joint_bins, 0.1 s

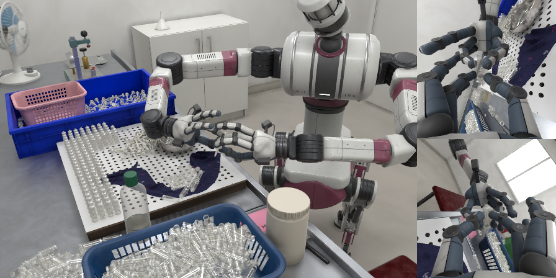R joints 129 71 74 90 11 -61 -81, 689 -261 158, 21 98 3, 42 -12 90, 6, tips 0 -13 145, 23 78 145, 0 11 146, -23 78 145. L joints 107 8 107 78 -58 -24 -34, 710 -245 137, 10 -99 -9, -35 5 -94, 12, tips 0 4 141, 23 -62 147, 0 -25 148, -23 -40 147. Torso joints 17. Camera 1611 30 676, -83 -29 -48, -31 95 -4

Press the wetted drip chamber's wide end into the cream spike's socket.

128 128 128 127 130 127 130 0 128 128 128 128 128 128 128 128 128 128 128 128 131 128 126 127 129 127 133 0 128 128 128 128 128 128 128 128 128 128 128 128 128
